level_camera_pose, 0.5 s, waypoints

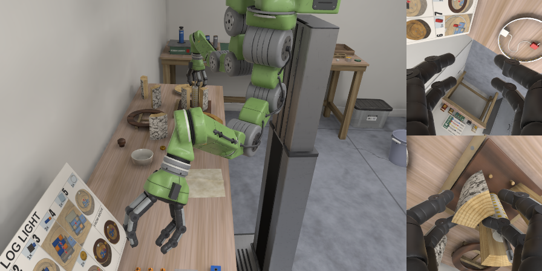R -21 644 1774, -1 100 0, 61 1 -79, 56, tips 19 -34 147, 18 38 145, -18 18 138, -18 -27 144. L -100 526 502, -32 81 -49, 85 47 21, 51, tips 18 33 147, 18 -33 147, -18 -33 147, -18 33 147. Base. Camera 779, 1 48 88, 100 -3 0
R495661694499600500561501421056t500500500i500500500m500500500r500500500 L475631375468581451585547521051t500500500i500500500m500500500r500500500 B500500500

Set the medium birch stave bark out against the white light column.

R495661693499600500561501421053i500496500m500500505r500503500 L475632375468581451585547522051
